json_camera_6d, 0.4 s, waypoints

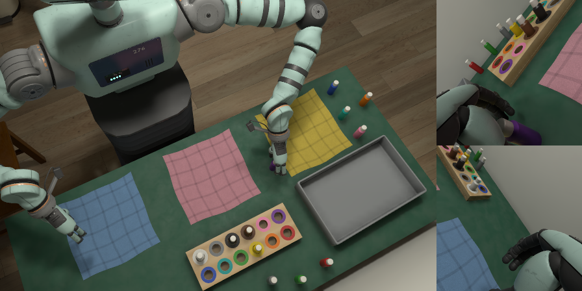R -380 217 962, -2 36 93, 67 70 -26, 36, tips 13 15 104, 18 64 105, 3 64 105. L 182 58 1163, -2 37 93, -29 -89 35, 46, tips 13 -10 105, 17 -69 105, 4 -69 105. Base. Camera 1152, 1 -36 -93
{"right": {"position": [-0.380, 0.217, 0.962], "rotation": [0.747, -0.615, 0.255, 0.665, 0.700, -0.261], "gripper": 0.036, "thumb": [0.013, 0.015, 0.104], "index": [0.018, 0.064, 0.105], "middle": [0.003, 0.064, 0.105]}, "left": {"position": [0.182, 0.058, 1.163], "rotation": [-0.957, 0.263, -0.119, -0.289, -0.893, 0.346], "gripper": 0.046, "thumb": [0.013, -0.010, 0.105], "index": [0.017, -0.069, 0.105], "middle": [0.004, -0.069, 0.105]}, "base": [0.000, 0.000, 0.000]}

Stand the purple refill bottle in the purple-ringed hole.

{"right": {"position": [-0.380, 0.217, 0.962], "rotation": [0.747, -0.615, 0.254, 0.665, 0.700, -0.261], "gripper": 0.037, "thumb": [0.013, 0.014, 0.105], "index": [0.018, 0.064, 0.105], "middle": [0.003, 0.064, 0.105]}, "left": {"position": [0.182, 0.058, 1.163], "rotation": [-0.957, 0.263, -0.119, -0.289, -0.893, 0.346], "gripper": 0.032, "thumb": [0.013, -0.018, 0.105], "index": [0.017, -0.061, 0.105], "middle": [0.004, -0.061, 0.105]}, "base": [0.000, 0.000, 0.000]}
